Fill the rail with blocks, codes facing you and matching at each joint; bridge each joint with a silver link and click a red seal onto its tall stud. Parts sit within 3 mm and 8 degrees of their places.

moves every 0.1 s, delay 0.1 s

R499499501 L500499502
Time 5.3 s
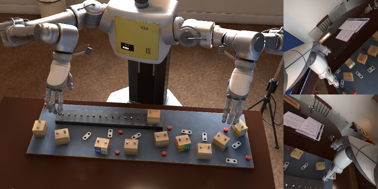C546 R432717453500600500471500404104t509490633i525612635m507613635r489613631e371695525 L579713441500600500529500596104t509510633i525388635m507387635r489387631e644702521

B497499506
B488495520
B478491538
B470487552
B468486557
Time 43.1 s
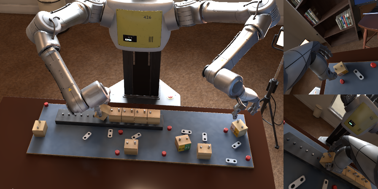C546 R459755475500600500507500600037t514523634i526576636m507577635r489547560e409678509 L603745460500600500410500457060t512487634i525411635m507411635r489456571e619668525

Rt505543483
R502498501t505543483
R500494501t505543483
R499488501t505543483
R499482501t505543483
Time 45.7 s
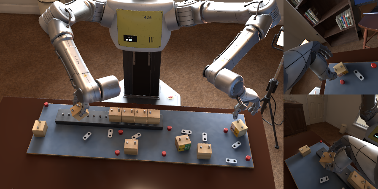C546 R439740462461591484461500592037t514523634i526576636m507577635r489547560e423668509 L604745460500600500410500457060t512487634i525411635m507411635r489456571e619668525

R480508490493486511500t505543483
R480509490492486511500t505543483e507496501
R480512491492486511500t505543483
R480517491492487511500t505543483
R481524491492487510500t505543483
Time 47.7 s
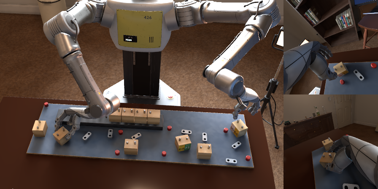C546 R422764451449568447428500570037t514523634i526576635m507577635r489547560e427675505 L604745460500600500410500457060t512487634i525411635m507411635r489456571e619669525

Rt504543483
Rt504543483
R499500501t504543483
Rt503534489i498481495m499484494
Rt501512498i499493499m500494499
Rt500499500i500501500m500500501
Rm500501500
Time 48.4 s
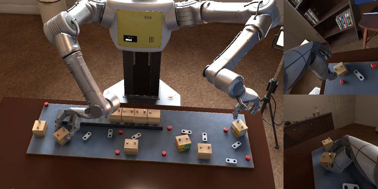C546 R422764451449568447428500570039t514522634i526577636m507577635r489547560e427675505 L604745461500600500410500457060t512487634i525411635m507411635r489456571e619669525

Ri500501500
Rt500501500i500501500m500501499
Rt500498500i500503500m500503500
Rt499495500i500507500m500507500r500498503
Rt499492500i500509500m500509500r500497507
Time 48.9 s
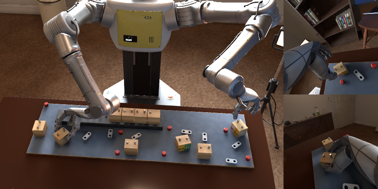C546 R422764451449568447428500569045t513519634i526580636m507580635r489547560e427675505 L604745460500600500410500457060t512487634i525411635m507411635r489456571e619669525

Ri500508500m500509500r500497507
Rm500504500r500498507
Rt500499500r500499505
hold
Rt500501500
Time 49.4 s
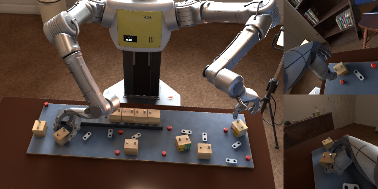C546 R422764451449568447428500569061t512512634i526589636m507589635r489543570e427675505 L604745460500600500410500457060t512487634i525411635m507411635r489456571e619669525

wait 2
R499499501
R499498501503500497500
R498497500507500493500
R498496499510500490500
R497496498512500488500
R497496498513500487500
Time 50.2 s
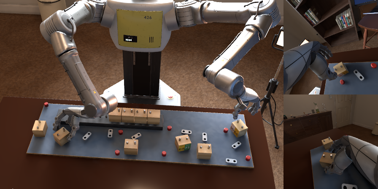C546 R422764451456577454428500570060t512513634i526589636m507589635r489543571e423675506 L604745460500600500410500457060t512487634i525411635m507411635r489456571e619669525

R497496498513499487500
R497496498513499487500
R497496498513500487500
R496496498513500487500
R497497498512500487500
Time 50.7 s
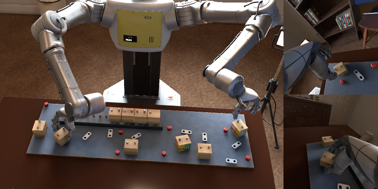C546 R422763450476594476428500569060t512513634i526589636m507589635r489543571e414677508 L604745461500600500410500457060t512487634i525411635m507411635r489456571e619669525

R497498498512500488500
R497497498511499489500
R497498499509499491500
R498498499506500493500
R499499500504500497500
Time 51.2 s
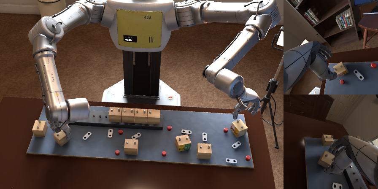C546 R421762449497600497428500569060t512513634i526589636m507589635r489543571e411683507 L604745460500600500410500457060t512487634i525411635m507411635r489456571e619669525

R500499501501500499500
hold
hold
R498506501500499500500
R498511500
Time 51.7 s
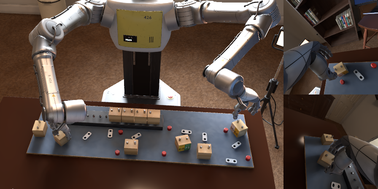C546 R422762449500600500428500569060t512513634i526589636m507589635r489543571e411684506 L604745461500600500410500457060t512487634i525411635m507411635r489456571e619669525

R498508500500499500500
R499502501
hold
hold
R499500501t500502500i499498500m500498500
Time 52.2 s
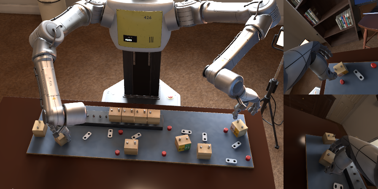C546 R421765449500600500427500568060t512513634i526589636m507589635r489543571e411686506 L604745460500600500410500457060t512487634i525411635m507411635r489456571e619669525

R499501501t501505500i499495500m500495500
Rm500495500
R500500501t501504500i500495500m500495500
R500500501t501504500i500495500m500495500
R500501501i500494500m500495500
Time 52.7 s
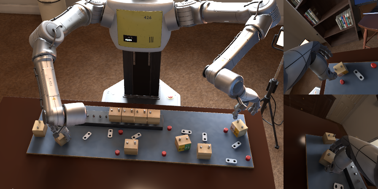C546 R421765449500600500427500568050t513518634i525584636m507584635r489543571e411686506 L604745460500600500410500457060t512487634i525411635m507411635r489456571e619669525

R499500502t501504500i500494500m500495500
R499498502t501504500i500494500m500495500
R500494501t500499500i500499500m500495500
R501489502500501500500t500507499i500495499m500496499
R509482507500506500500t502525494i499487497m499489496r500501498
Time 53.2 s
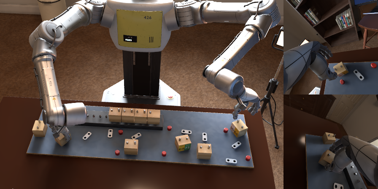C546 R421765449500600500427500568042t514520634i525578636m507578636r489543571e411686506 L604745460500600500410500457060t512487634i525411635m507411635r489456571e619669525

R519476514500513500500t504541486i498480494m499483493r500500497
R531473522500521500500t505545483i497478493m499480492r500500497
R540474529500527500500t505545483i497476492m499479491r500500497e505489502
R544475532500530500500t505544483m499478491r500500497
R546476532501531500500t505544483r500500497
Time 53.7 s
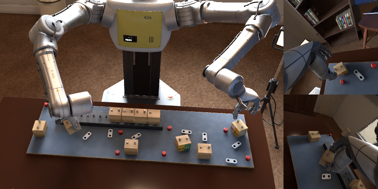C546 R434753457500600499449500586037t514523634i525576635m507576635r489543568e411680507 L604745460500600500410500457060t512487634i525411635m507411635r489456571e619668525

R545478532501531499500t505544482r500501497
R542480530501529499500t505544482r500501497
R533486525501524499500t505544482r500501497
R524494518501517498500t505544483r500501497
R513505510500509498500t504544483
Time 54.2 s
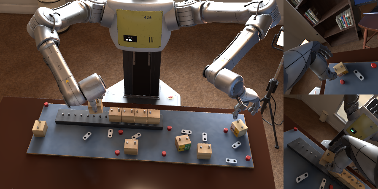C546 R456743472499600499498501600037t514523634i525576635m506576635r489545563e410674510 L604745461500600500410500457060t512487634i525411635m507411635r489456571e619668525

R503514504500503499500t504544483r500501499
R499521501t504544482r500501499e502511495
R499523501t504544482e503512494
R500520501t504544483e503512494
R500516501t504544483
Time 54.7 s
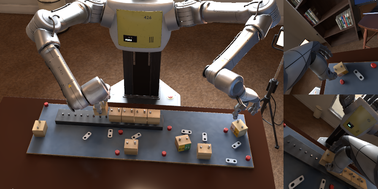C546 R459751474500600500507500600037t514523634i525576635m506576635r489546560e409677509 L604745460500600500410500457060t512487634i525411635m507411635r489456571e619669525

R499509502t504544483
Rt504544482
Rt504544482
Rt504544483
R500499501t504544483
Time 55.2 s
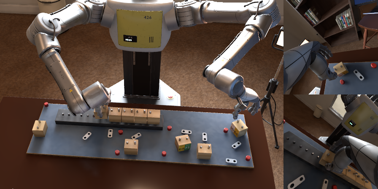C546 R459756475500600500506500600037t514523634i525576635m506576635r489546560e409679509 L604745461500600500410500457060t512487634i525411635m507411635r489456571e619668525

R501500501501500502500t504544483
R503501501501500504500t504544482
R504501501501500505500t504544482
R504501501501500505500t503544483
R501503501t503544483
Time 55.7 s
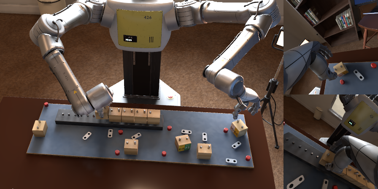C546 R461756475494600502506499600037t514523634i525576635m506576635r489546560e412680507 L604745460500600500410500457060t512487634i525411635m507411635r489456571e619668525

R500506502t503544483
R499508502t503544483
R499507501t503544483
R500504501t503544483
Rt503544483
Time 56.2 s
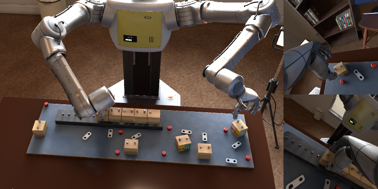C546 R461760475492600502507499600037t514523634i525576635m506576635r489546560e414682506 L604745460500600500410500457060t512487634i525411635m507411635r489456571e619668525

Rt503544483
Rt503544483
Rt502534489i498482495m500484494 L499500501
R499500501t500512498i500494499m500494499 L499507501
Rt500499500i500501500m499500500 L499514501
Rm499501500 L500516501
Ri500501500 L499514501
